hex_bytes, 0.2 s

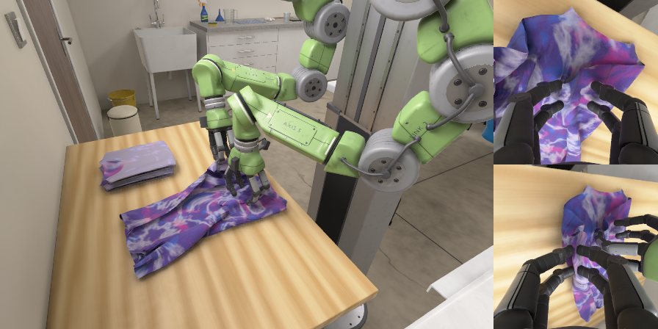R -59 441 669, 17 91 -39, 37 -42 -83, 0, tips 19 -8 144, 18 8 144, -18 8 144, -18 -8 143. L 3 486 568, 0 100 0, 74 0 -67, 41, tips 18 30 145, 18 -27 145, -18 -27 145, -18 27 145. Base. Camera 518, 1 57 82, 100 -1 0

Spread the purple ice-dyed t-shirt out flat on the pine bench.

800800800800800800FFF800800800800800800800800800800800800807827808800800800A9A8007E180280084B8018008407FF8007C1801800800800
